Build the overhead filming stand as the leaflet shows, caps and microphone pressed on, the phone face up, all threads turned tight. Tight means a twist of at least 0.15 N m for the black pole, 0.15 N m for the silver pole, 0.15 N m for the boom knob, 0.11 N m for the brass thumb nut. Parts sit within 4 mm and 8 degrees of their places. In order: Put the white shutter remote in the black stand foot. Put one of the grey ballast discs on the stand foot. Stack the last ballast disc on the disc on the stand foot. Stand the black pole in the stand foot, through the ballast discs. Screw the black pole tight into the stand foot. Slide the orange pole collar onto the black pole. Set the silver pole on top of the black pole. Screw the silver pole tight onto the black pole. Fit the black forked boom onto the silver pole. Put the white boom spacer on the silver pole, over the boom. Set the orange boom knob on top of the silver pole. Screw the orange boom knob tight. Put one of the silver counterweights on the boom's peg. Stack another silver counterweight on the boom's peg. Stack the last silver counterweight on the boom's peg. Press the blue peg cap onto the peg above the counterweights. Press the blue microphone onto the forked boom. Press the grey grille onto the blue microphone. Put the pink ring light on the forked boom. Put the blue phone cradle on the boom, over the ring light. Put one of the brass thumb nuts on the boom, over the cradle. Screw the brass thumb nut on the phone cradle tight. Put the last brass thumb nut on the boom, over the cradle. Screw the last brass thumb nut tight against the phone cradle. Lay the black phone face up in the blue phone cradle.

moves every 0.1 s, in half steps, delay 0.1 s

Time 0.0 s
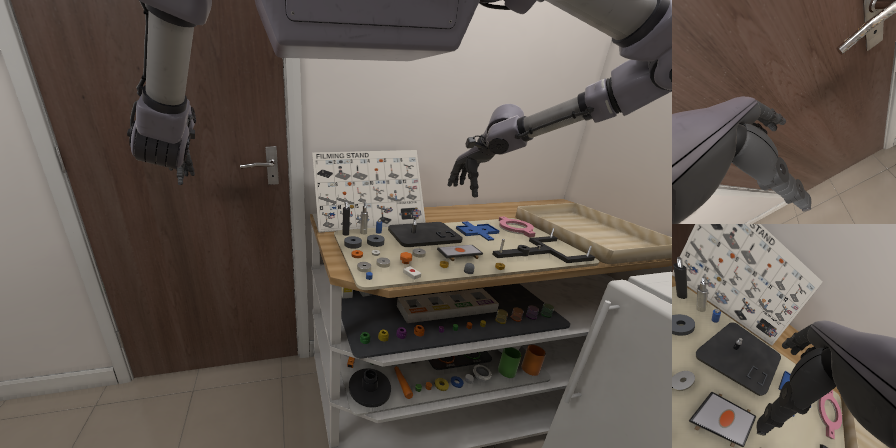C522 R601560480500600500482500598096t515488623i526605624m505606625r484606622l460602603e643479390 L380560508500600500518500402096t515512623i526395624m505394625r484394622l460398603e417518411

hold
Rm500498500
Rm500481499r501490501l500498501
Rm500456485r504458494l505476507
Rm500444462r505436467l511447495
Ri500499500m500457456r504447447l512439467
Rm500481467r501475456l508460453
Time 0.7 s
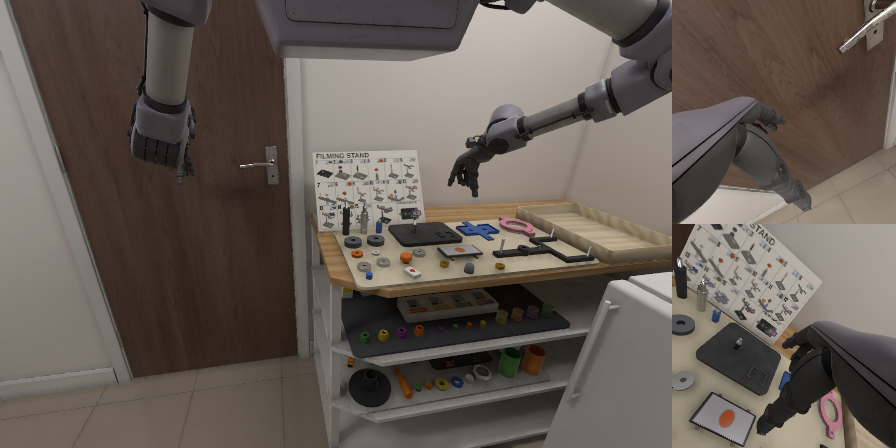C522 R601560480500600500482500598074t515488623i526605625m505548592r489543593l471550599e643479390 L380560508500600500518500402096t515512623i526395624m505394625r484394622l460398603e417518411

Rm500495486r500496477l502488464
Ri500501500m500498493r500499493l499501484
Ri500499500m500500495r500500495l500501494
R492506494500492500500t500503501i499492501r500501496
R482514484500478500500t500507501i499488501
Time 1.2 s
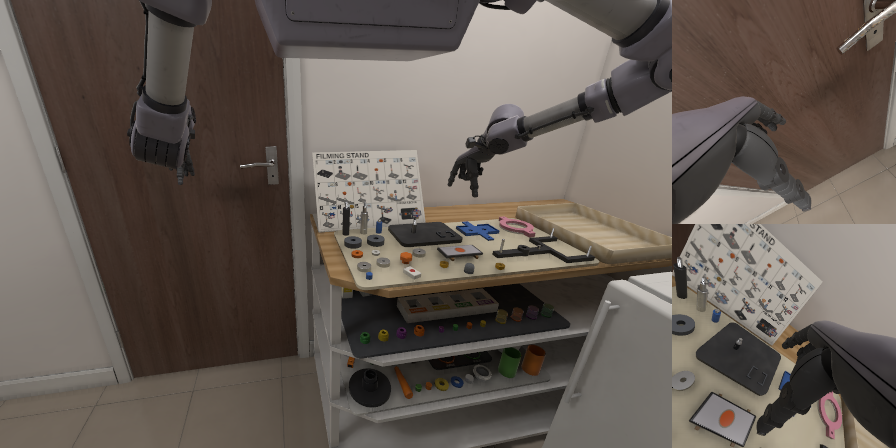C522 R601561480500600500481500598071t515488623i526604625m505543575r489539568l473538561e643479390 L380560508500600500518500402096t515512623i526395624m505394625r484394622l460398603e417518411

R468526470500460500500t500510501i499488500
R459536459500446500500t500511500i499489500
R451544452500438500500t500510500i499489500
R447546450500434500500t500511500i499489500
R448544452500432500500t500511500i499489500
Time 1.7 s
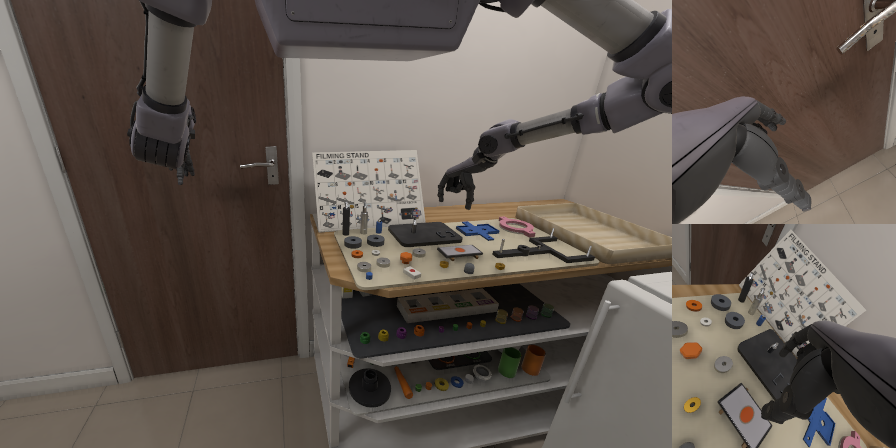C522 R591569470500600500442500582047t515502624i524585625m505544574r489540566l473538560e637487383 L379560508500600500518500402096t515512623i526395624m505394625r484394622l460398603e417518411

R448544452498432501500t500512500i500495500
R448544449497432500500t500511500i500495500
R446544449497432500500t500505500i499493499l500500499
R447544448498432501500t502523496i498474493m500500498r500500498l500500498
R447544450498432501500t500498500i500499500m500499500r500499500l500500499
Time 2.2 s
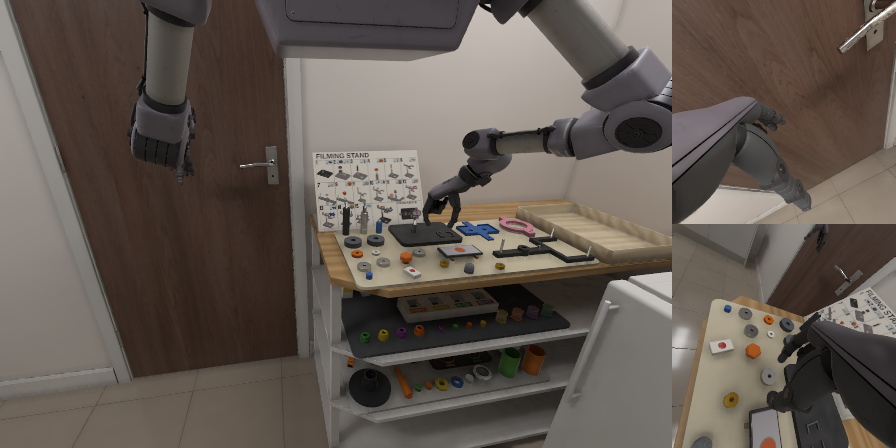C522 R575582456500600500404500528021t515520624i522568624m505544574r489540566l473538559e621506379 L379560508500600500518500402096t515512623i526395624m505394625r484394622l460398603e417518411

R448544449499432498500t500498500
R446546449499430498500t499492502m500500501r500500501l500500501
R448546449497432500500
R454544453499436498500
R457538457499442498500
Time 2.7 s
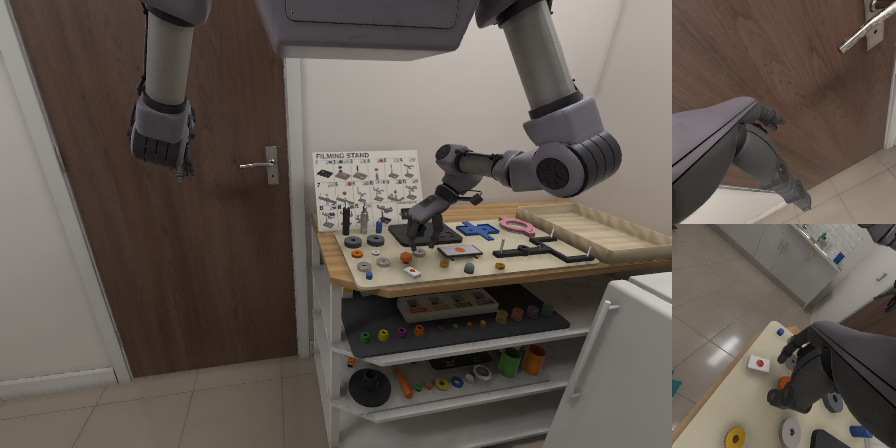C522 R563593444499600501404499473025t515519625i523574625m505544574r489540566l473538559e600521378 L380560508500600500518500402096t515512623i526395624m505394625r484394622l460398603e417518411

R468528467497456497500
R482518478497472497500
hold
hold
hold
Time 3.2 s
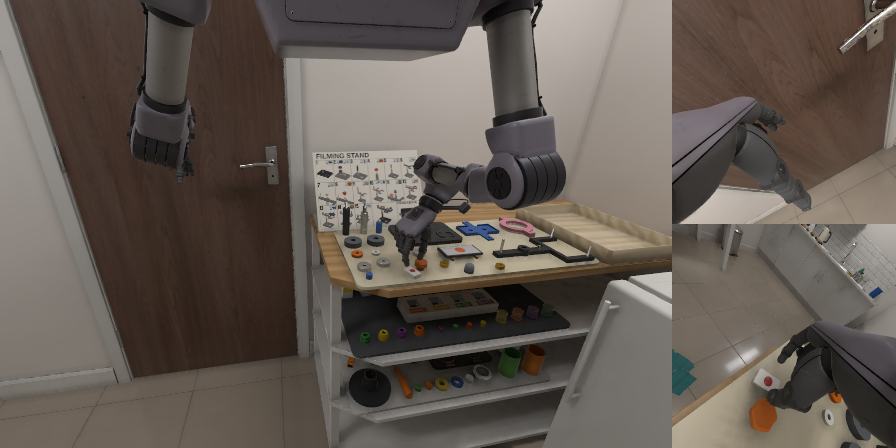C522 R557598438500600500415500448025t515519625i523574625m505544574r489540566l473538560e581527378 L380561508500600500518500402096t515512623i526395624m505394625r484394622l460398603e417518411

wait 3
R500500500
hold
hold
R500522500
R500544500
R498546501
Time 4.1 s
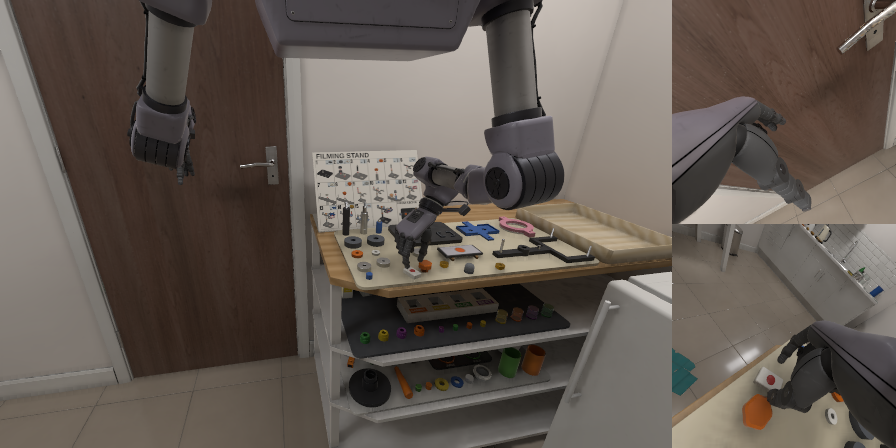C522 R557601438500600500415500448022t515521624i523574625m505544574r489540566l473538560e580528378 L380560508500600500518500402096t515512623i526395624m505394625r484394622l460398603e417518411

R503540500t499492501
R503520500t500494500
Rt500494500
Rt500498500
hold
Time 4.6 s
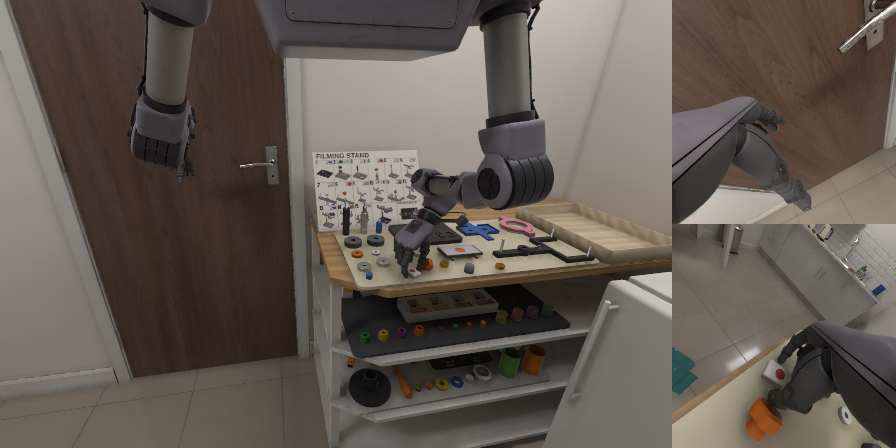C522 R557607438500600500415500448026t515518624i523574625m505544574r489540566l473538560e578529380 L379560508500600500518500402096t515512623i526395624m505394625r484394622l460398603e417518411

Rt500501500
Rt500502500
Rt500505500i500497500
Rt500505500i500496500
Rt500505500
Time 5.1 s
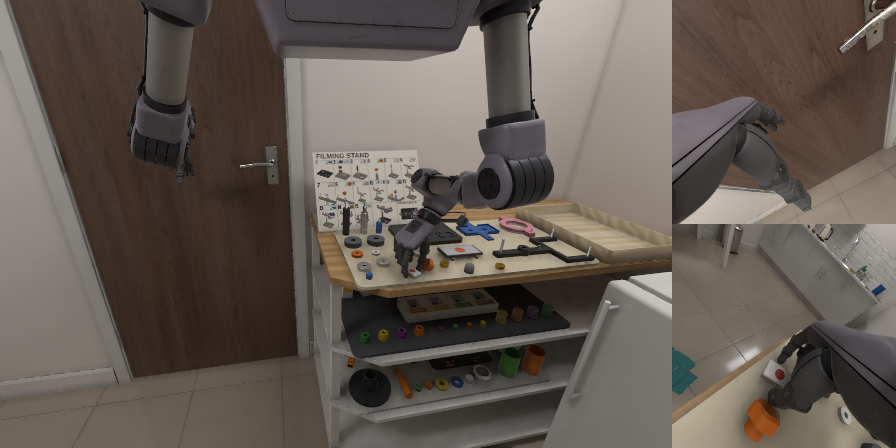C522 R557607438500600500415500448023t515520624i523573625m505544574r489540566l473538560e578529380 L379560508500600500518500402096t515512623i526395624m505394625r484394622l460398603e417518411

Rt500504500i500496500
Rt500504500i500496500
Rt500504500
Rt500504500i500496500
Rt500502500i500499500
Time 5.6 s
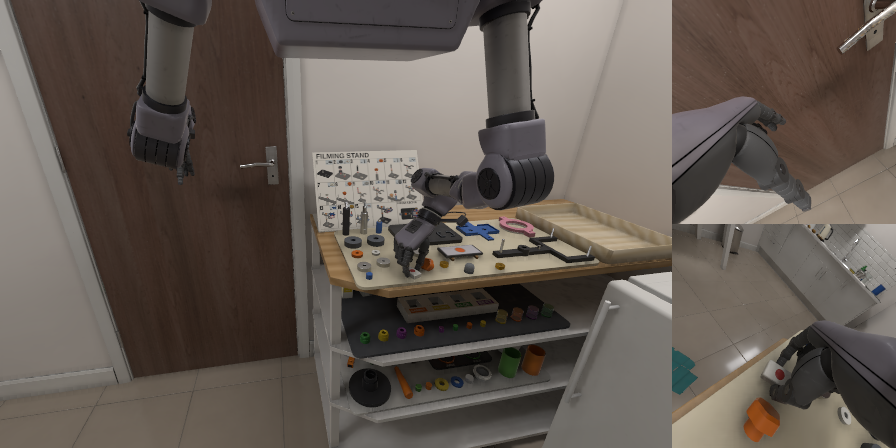C522 R557607438500600500415500448014t515526625i522567625m505544574r489540566l473538560e578529380 L379560508500600500518500402096t515512623i526395624m505394625r484394622l460398603e417518411

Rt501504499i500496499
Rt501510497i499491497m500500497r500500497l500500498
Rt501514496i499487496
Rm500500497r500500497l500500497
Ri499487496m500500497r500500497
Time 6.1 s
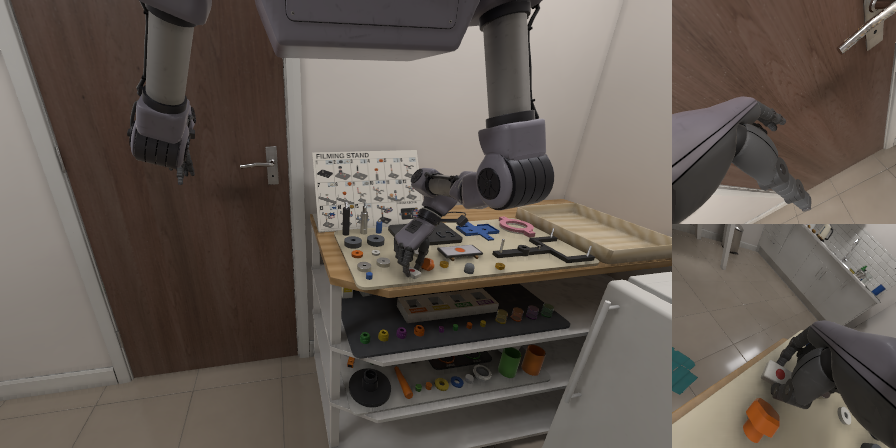C522 R557607438500600500415500448011t514528624i522566625m505544571r489540563l473538557e578529380 L379560508500600500518500402096t515512623i526395624m505394625r484394622l460398603e417518411

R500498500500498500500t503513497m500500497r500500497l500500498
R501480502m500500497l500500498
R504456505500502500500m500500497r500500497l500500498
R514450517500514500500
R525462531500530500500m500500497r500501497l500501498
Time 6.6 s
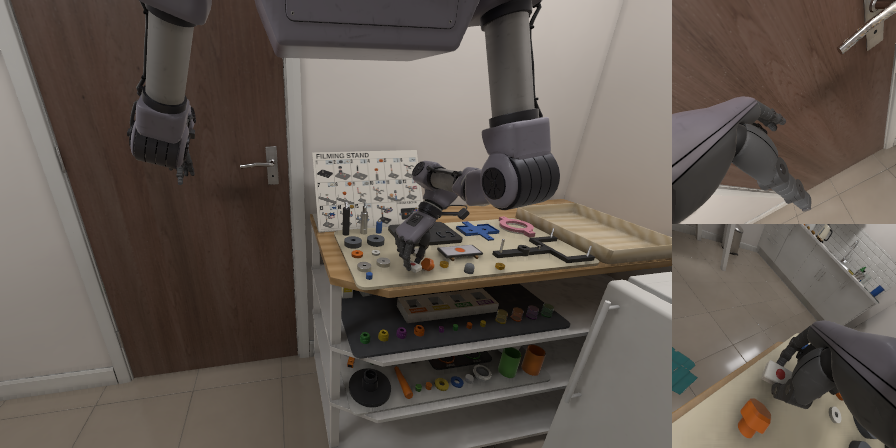C522 R558600440500600500413500451011t514529624i522566625m505544567r489540559l473538554e582527379 L379560508500600500518500402096t515512623i526395624m505394625r484394622l460398603e417518411

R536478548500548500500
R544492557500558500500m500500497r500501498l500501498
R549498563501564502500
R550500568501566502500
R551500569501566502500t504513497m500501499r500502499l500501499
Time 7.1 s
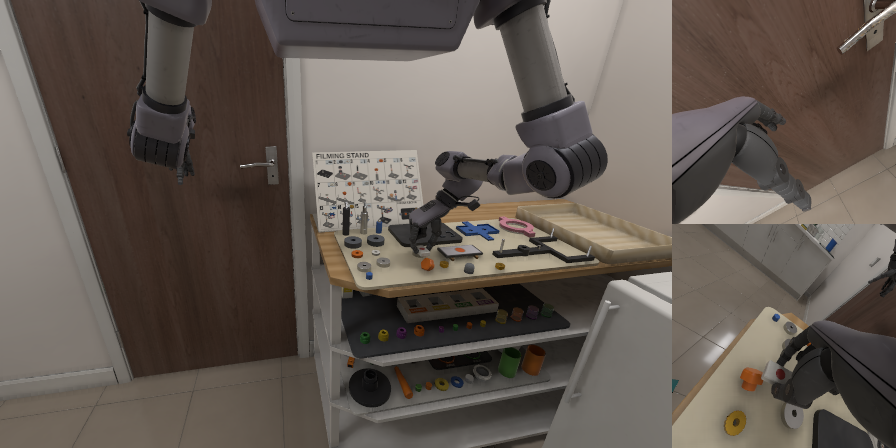C522 R569597455500600500400500500011t514529624i522566625m505544563r488541556l473539552e602521383 L380560508500600500518500402096t515512623i526395624m505394625r484394622l460398603e417518411

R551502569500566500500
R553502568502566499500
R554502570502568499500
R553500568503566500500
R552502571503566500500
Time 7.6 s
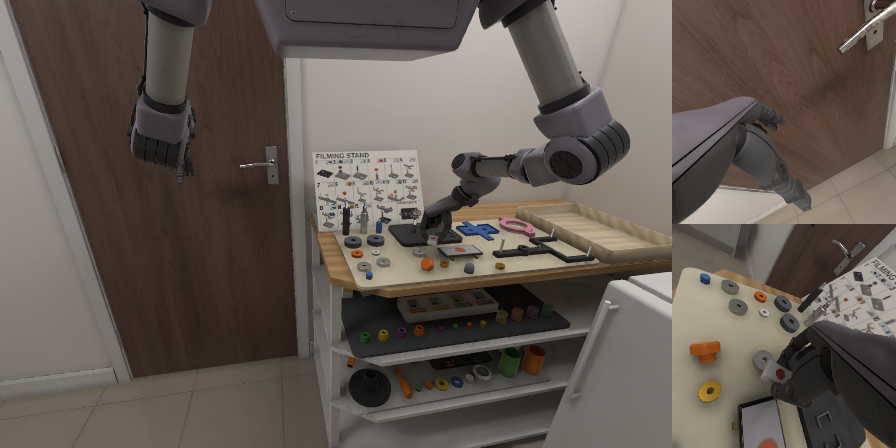C522 R581597471500600499414500552012t515528624i522566625m505545562r488543556l472540551e610518386 L379560508500600500518500402096t515512623i526395624m505394625r484394622l460398603e417518411

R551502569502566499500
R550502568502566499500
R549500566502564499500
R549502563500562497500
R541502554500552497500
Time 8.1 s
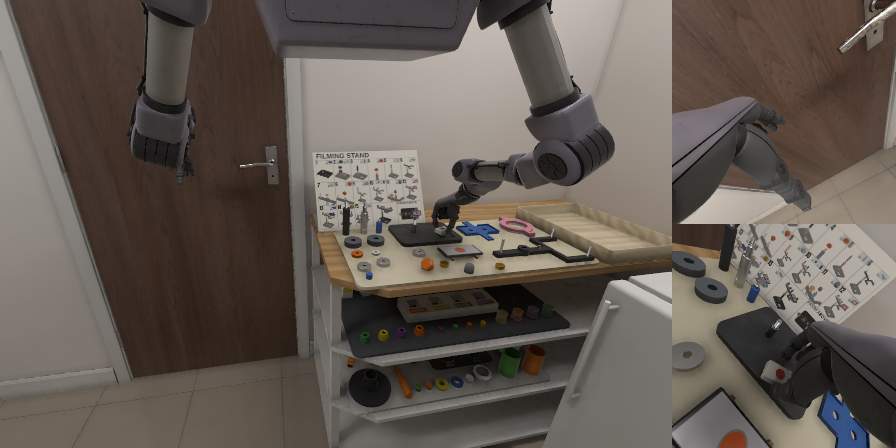C522 R594597489499600499458500591012t515528624i522566625m505545562r488543556l472540551e608519391 L379561508500600500518500402096t515512623i526395624m505394625r484394622l460398603e417518411

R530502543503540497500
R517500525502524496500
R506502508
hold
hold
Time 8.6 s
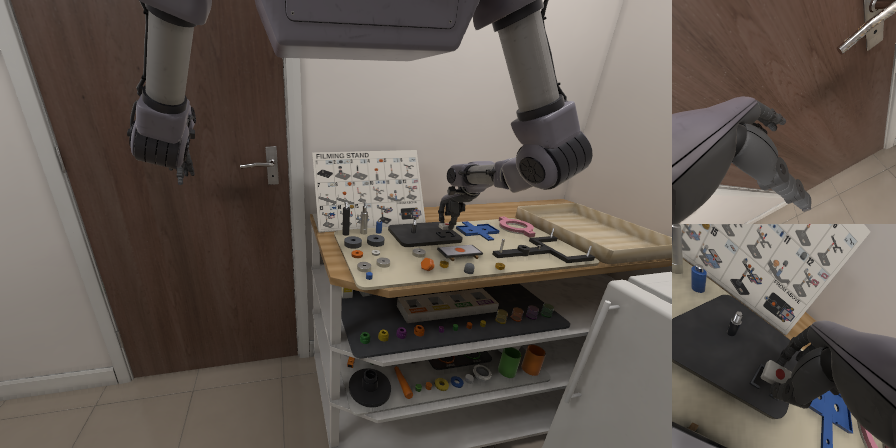C522 R600597496500600500481500598012t515528624i522566625m505545562r488543556l472540551e603523396 L380561508500600500518500402096t515512623i526395624m505394625r484394622l460398603e417518411

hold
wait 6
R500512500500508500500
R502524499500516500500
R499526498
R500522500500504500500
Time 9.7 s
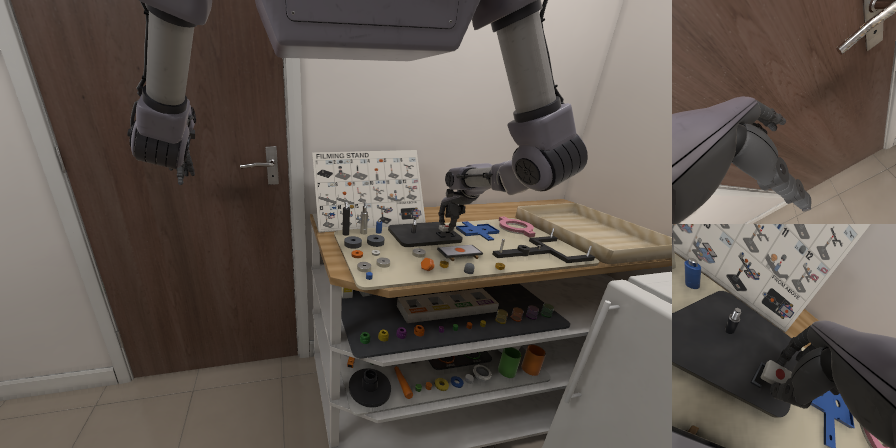C522 R600600496500600500488500599012t515528624i522566625m505545562r488543556l472540551e600524396 L379560508500600500518500402096t515512623i526395624m505394625r484394622l460398603e417518411

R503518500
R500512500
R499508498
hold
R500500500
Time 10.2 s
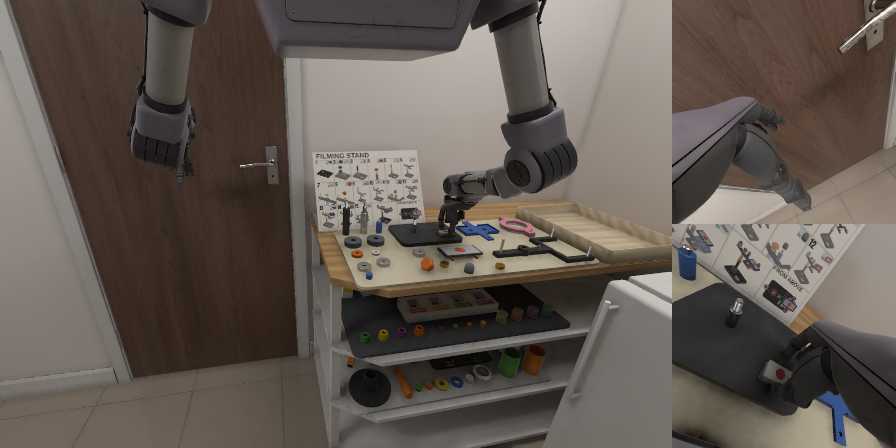C522 R600604496500600500489500599012t515528624i522566625m505545562r488543556l472540551e598525397 L380560508500600500518500402096t515512623i526395624m505394625r484394622l460398603e417518411

hold
Rt502510497i499490497
Rt501503499i500497499
Rt500499500i500501500
hold
Rt500499500i500501500
Ri500501500
R500496500t500497500i500503500
R497482500t500497500i500503500
R489468499t500496500m500499502r500499502l500499501
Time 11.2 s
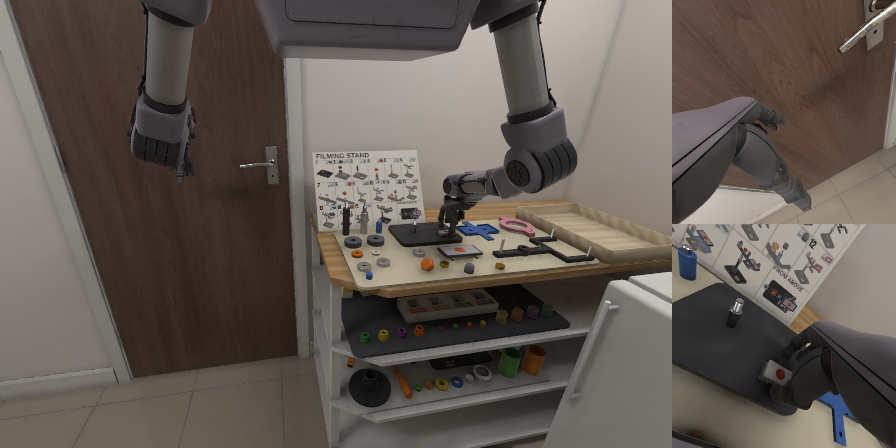C522 R600603496500600500489500599017t514525624i522569625m505545562r488543556l472540551e599525397 L379560508500600500518500402096t515512623i526395624m505394625r484394622l460398603e417518411

R463470496m500499506r500499505l500499504
R439482495t501498500m500498507r500499505
R434494495m500499507r500499505l500499505
R451498496m500500506r500499505l500499504
R476500499r500499504l500499504
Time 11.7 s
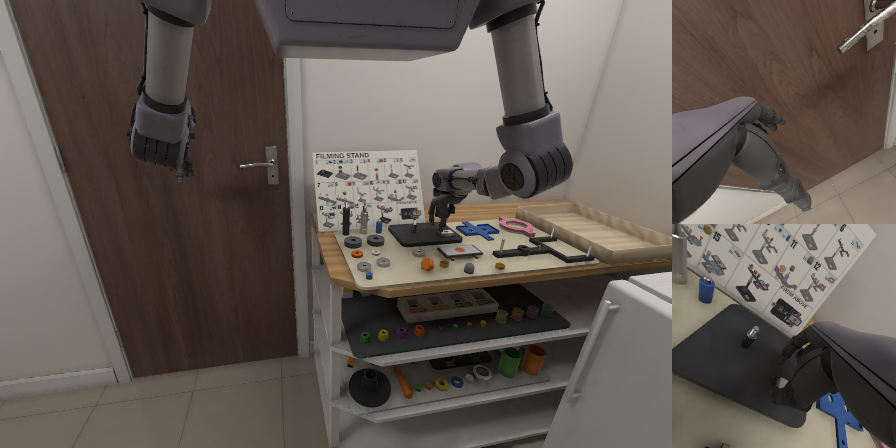C522 R588598495501600500489500599020t515522624i523571625m505543570r488542561l473538556e591527393 L379560508500600500518500402096t515512623i526395624m505394625r484394622l460398603e417518411

Rm500501503r500499504
R500500500i500501500r500499502
hold
hold
R500490500e500490500 L500490500e500490500
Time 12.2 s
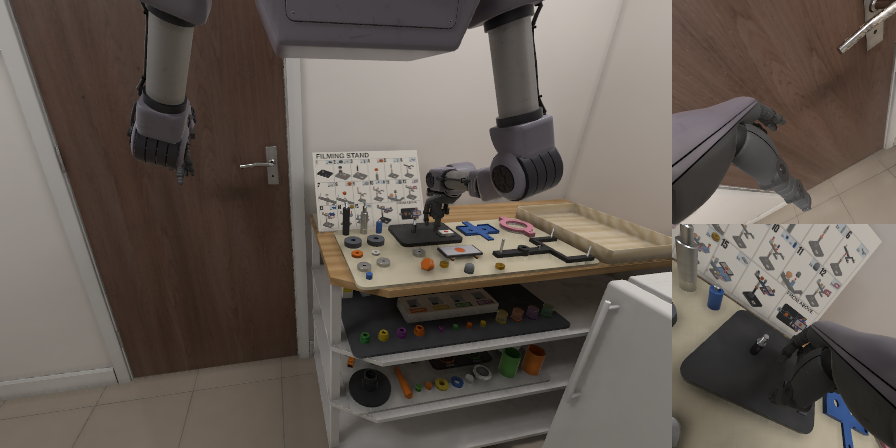C522 R586598495501600500489500599021t515522624i523572625m505544574r489540566l473538560e590528393 L379560508500600500518500402096t515512623i526395624m505394625r484394622l460398603e417518411

R500474500e500474500 L500474500e500474500
R500458500e502460499 L500456500e500460500
R500450500e504456499 L500450500e497456500
R500450500e504456499 L500450500e497456500
R500456500e503458500 L500456500e500458500
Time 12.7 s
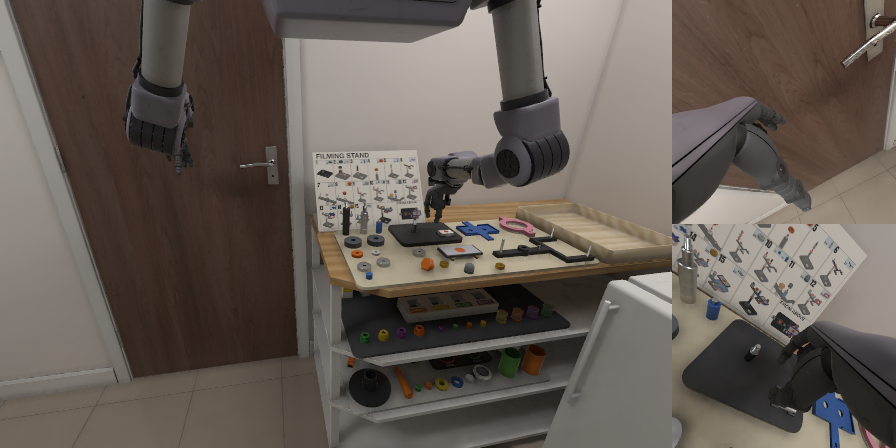C522 R586588495500600500489500599021t515522624i523572625m505544574r489540566l473538560e590521393 L380551508500600500518500402096t515512623i526395624m505394625r484394622l460398603e417511411

R500468500e497460503 L500466500e501458502
R500482500e495472504 L500482500e503470500
hold
hold
R500500500
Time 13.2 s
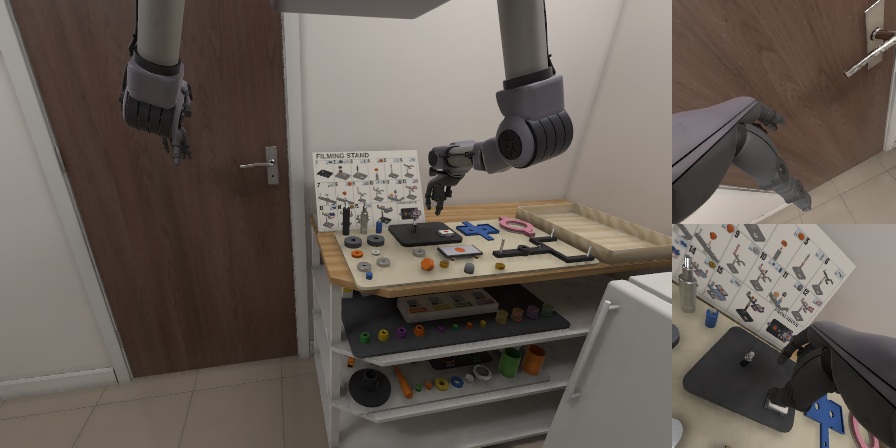C522 R586583495501600500489500599021t515522624i523572625m505544574r489540566l473538560e590513393 L380546508500600500518500402096t515512623i526395624m505394625r484394622l460398603e417503411

hold
hold
B497500509
B491500525
B484500543
B479500555
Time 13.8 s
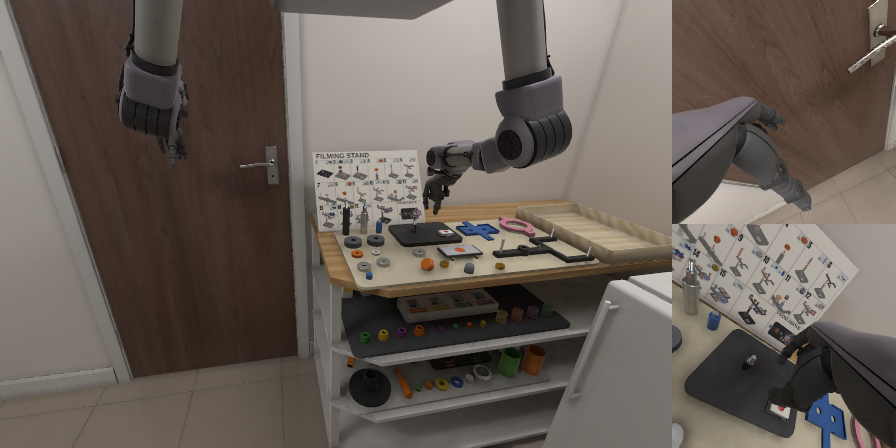C522 R582583496501600500484500599021t515522624i523572625m505544574r489540566l473538560e590513395 L374545500500600500522500403096t515512623i526395624m505394625r484394622l460398603e416503402

B476500563
B477500561
B481500551
B487500536
B494500518
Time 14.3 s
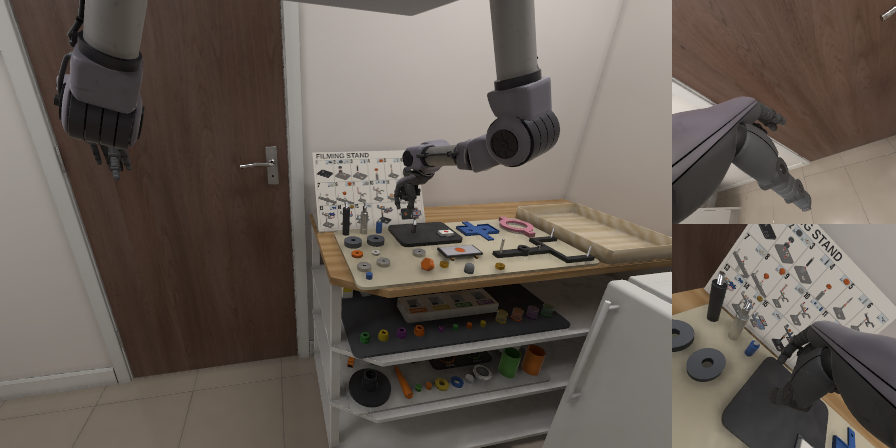C522 R560583497501600500465500594021t515522624i523572625m505544574r489540566l473538560e588513399 L356546461500600500541500409096t515512623i526395624m505394625r484394622l460398603e416503376

hold
hold
hold
hold
hold
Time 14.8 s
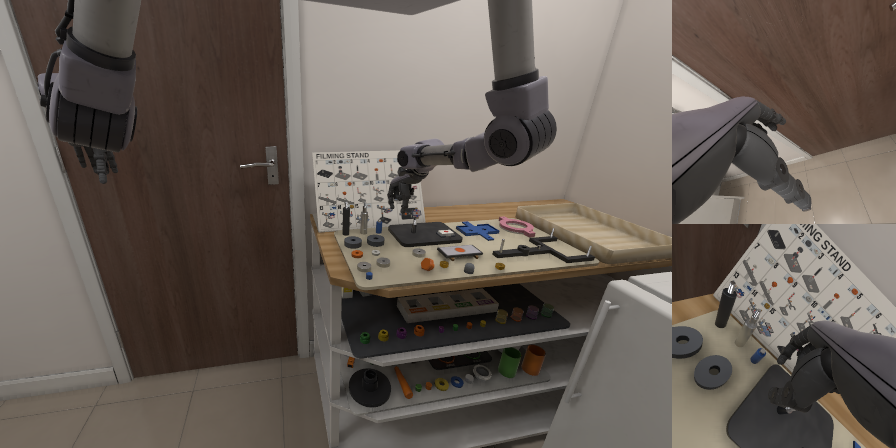C522 R557583497500600500462500593021t515522624i523572625m505544574r489540566l473538560e588513400 L354545455500600500544500410096t515512623i526395624m505394625r484394622l460398603e416503372

hold
Rt500497500i500503501m500500502
Rt500488502i501513503m500502518
Rt500477501i502523501m500516538
Rt500471499i502525499m500548547
Rt500477497i502521497m500559533
Ri501513497m500547513
